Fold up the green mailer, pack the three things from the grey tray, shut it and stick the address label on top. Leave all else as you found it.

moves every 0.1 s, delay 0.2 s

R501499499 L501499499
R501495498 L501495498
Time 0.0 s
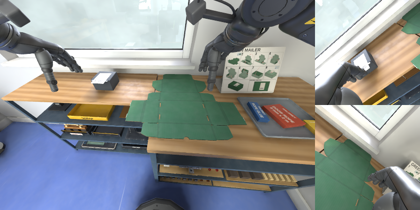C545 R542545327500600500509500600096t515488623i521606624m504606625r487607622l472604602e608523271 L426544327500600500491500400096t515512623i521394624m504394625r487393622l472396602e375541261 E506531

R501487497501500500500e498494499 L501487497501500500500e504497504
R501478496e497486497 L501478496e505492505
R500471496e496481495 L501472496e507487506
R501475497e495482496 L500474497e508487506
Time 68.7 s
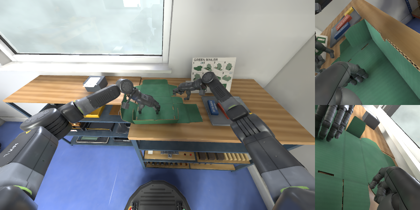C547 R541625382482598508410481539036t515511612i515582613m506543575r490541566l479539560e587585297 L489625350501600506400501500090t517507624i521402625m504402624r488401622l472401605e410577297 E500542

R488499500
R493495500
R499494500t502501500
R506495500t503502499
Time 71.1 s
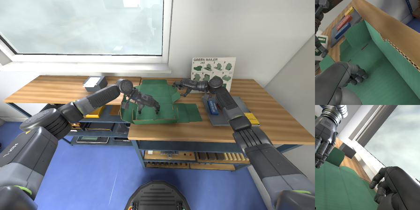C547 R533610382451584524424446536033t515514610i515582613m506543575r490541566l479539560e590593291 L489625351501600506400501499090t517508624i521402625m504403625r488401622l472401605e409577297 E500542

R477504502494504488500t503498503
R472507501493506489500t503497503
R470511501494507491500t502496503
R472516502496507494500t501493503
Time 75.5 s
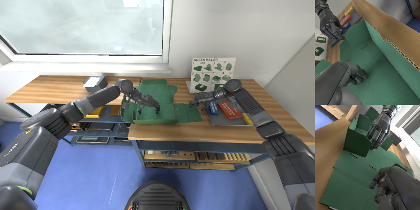C547 R562623355481598503403481514037t515511612i515582613m506543575r490541566l479539560e610589280 L489625351501600506400501499090t517508624i521402625m504403624r488401622l472401605e410577296 E500542

R496512501
R490509500
R487501500
R491496500
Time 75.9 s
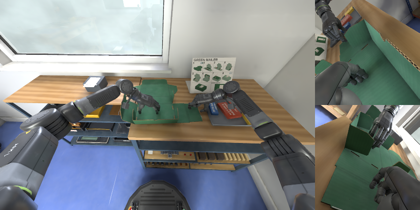C547 R561627356481598503403481514036t515511612i515582613m506543575r490541566l479539560e609590280 L489625351501600506400501499090t517508624i521402625m504403624r488401622l472401605e410577297 E500542

R498494500
R505494500t501502500
R509498501t501502500
R507505501
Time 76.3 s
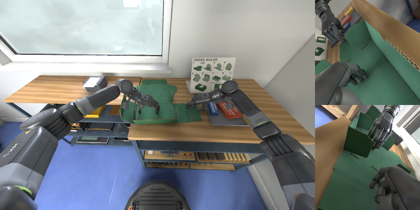C547 R561625355481598503403481513037t515511613i515582613m506543575r490541566l479539560e609590280 L489625351501600506400501499090t517508624i521402625m504403624r488401622l472401605e410577296 E500542

R500508500
R492505500
R488502500500500501500
R492500500500500506500t500499500
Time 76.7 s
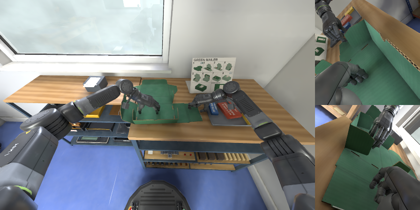C547 R561627356481598504403481514036t515512612i515582613m506543575r490541566l479539560e609590280 L489625351501600506400501499090t517508624i521402625m504403624r488401622l472401605e410577297 E500542

R497498500501499511500
R499496500502499516500t500501500
R500493500502500519500
R501491500502500520500t500502500
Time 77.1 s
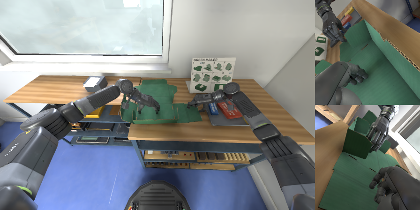C547 R560625356469595505406468513038t515510613i515582613m506543575r490541566l479539560e608593279 L489625351501600506400501499090t517508624i521402625m504403625r488401622l472401605e410577297 E500542

R501490500503500520500t500503499
R501489499503500520500
R499488499502500518500t500504499
R495486500501499511500
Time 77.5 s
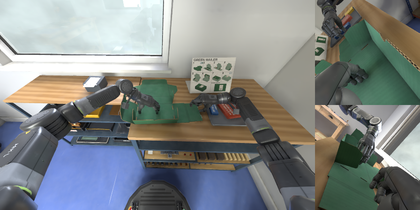C547 R561621355444583508418444511038t515509613i515582613m506543575r490541566l479539560e607597276 L489625351501600506400501499090t517508624i521402625m504403625r488401622l472401605e409577296 E500542

R491485501t501504499e501498501
R487483500
R483482500500500500500t501504499
R478483500499500494500t501504499
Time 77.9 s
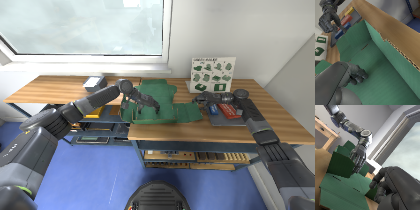C547 R560615355437577509423437510037t515510612i515582613m506543575r490541566l479539560e607596276 L489625351502600506400502499090t517508624i521402625m504403625r488401622l472401605e409577296 E500542

R473486500498499488500
R469492500498497484500
R468497499498496485500t501501501
R469502499498495490500
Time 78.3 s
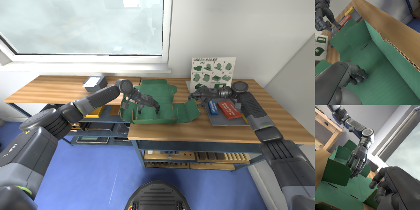C547 R552608355450586507414449510034t515514610i515582613m506543575r490541566l479539560e608592279 L489625351501600506400501499090t517508624i520402625m504403625r488401622l472401605e409577297 E500542

R471505498499495496500t501498503
R473508498499494500500
R474509499499494502500t501493504
R474510499499495503500t501490504
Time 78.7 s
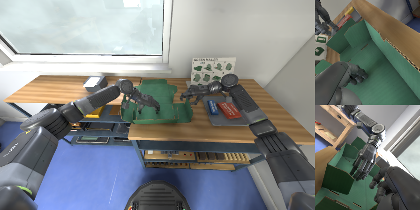C547 R542608354457590503410457504028t515519610i515582613m506543575r490541566l479539560e604591284 L489625351501600506400501499090t516507624i520402625m504403624r488401622l472401605e410577297 E500542

R476511499500497503500t500489503
R477511499500498503500t499493501e491506502
R481510499500499503500t498496501
R488506500t498498500
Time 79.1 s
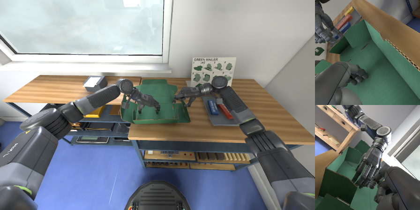C547 R532612353454589500411454500039t515508614i515582613m506543575r490541566l479539560e599594286 L489625351501600506400501499090t517507624i521402625m504403624r488401622l472401605e410577296 E500542

R499500501t500501500
R512493501500500499500t500502499
R523489501500501497500t500503499
R531489502500504496500t500503499
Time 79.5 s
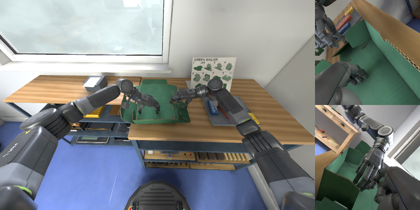C547 R531612353453588500412453499040t515508614i515582613m506543575r490541566l479539560e599594286 L489625351501600506400501499090t517507624i521402625m504403624r488401622l472401605e410577296 E500542

R534498503500507495500
R536516504499508492500t501502499
R531529504499506491500
R518522502499503494500
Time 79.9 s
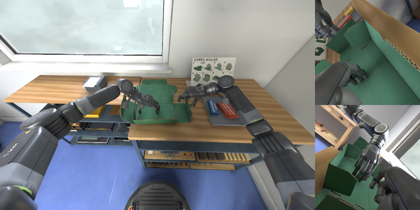C547 R545612354461592503408461507037t515511613i515582613m506543575r490541566l479539560e606591282 L489625351501600506400501499090t517507624i521402625m504403624r488401622l472401605e410577297 E500542

hold
R500500501500500499500
hold
hold
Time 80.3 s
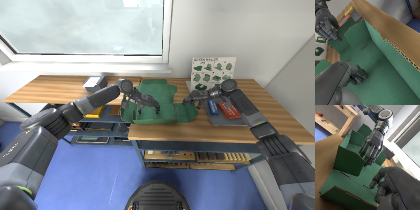C547 R550618355466594504407465510036t515511612i515582613m506543575r490541566l479539560e607592281 L489625351501600506400501499090t517508624i521402625m504403624r488401622l472401605e410577296 E500542

hold
hold
R498499500
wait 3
R491515500500500496500
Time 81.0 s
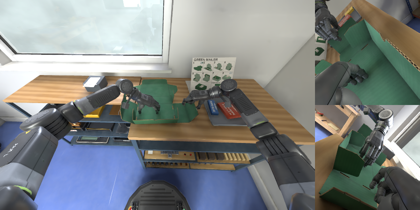C547 R550618355466594504407466509036t515511612i515582613m506543575r490541566l479539560e607592281 L489625351501600506400501499090t517508624i521402625m504403624r488401622l472401605e410577296 E500542

R482528500499500493500
R476524499499500494500
R477508499500500498500
R485500499500500503500t500500501
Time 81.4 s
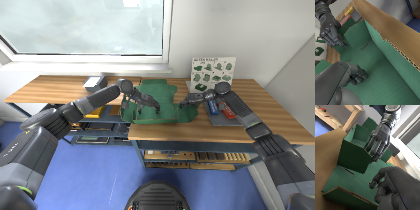C547 R545625354472596503405472510036t515511612i515582613m506543575r490541566l479539560e604594282 L489625351501600506400501499090t517508624i521402625m504403624r488401622l472401605e410577296 E500542

R494498499500500507500e501503497
R496495499501500508500t500503500
R496492500501500506500l501499499
R493490500500501499500t501505499
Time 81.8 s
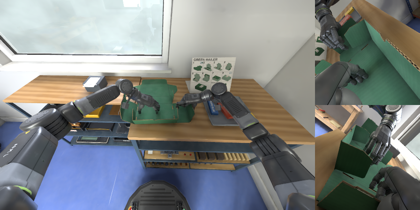C547 R542624354467594503406466509040t515508613i515582613m506543575r490541566l479540560e603594282 L489625351502600506400502499090t517508624i521402625m504403625r488401622l472401605e409577296 E500542

R490489500499501491500
R487488500498500485500t501506499
R485487500498500483500t501507499l500499499
R484488500498500482500
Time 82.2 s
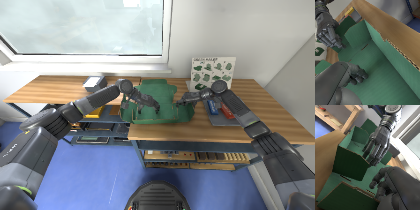C547 R541620354477597502403477509039t515508613i515582613m506543575r490541566l479539560e603591284 L489625351502600506400502499090t517508624i521402625m504403625r488401622l472401605e409577296 E500542

R483489499498500482500t501508498
R483491500498501481500
R484493500498501481500t501509498l500499500
R492494500497500481500t501509497
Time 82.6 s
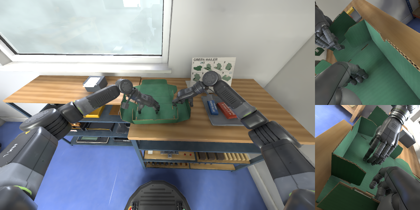C547 R537616354504600501401504510039t514509613i515582613m506543575r490541566l479539559e599583292 L489625351502600506400502499090t517508624i521402625m504403625r488401622l472401605e409577296 E500542

R500492500497500483500
R500482501498501489500
R499470501t501504499l500499500
R506461500500500507500t501502500
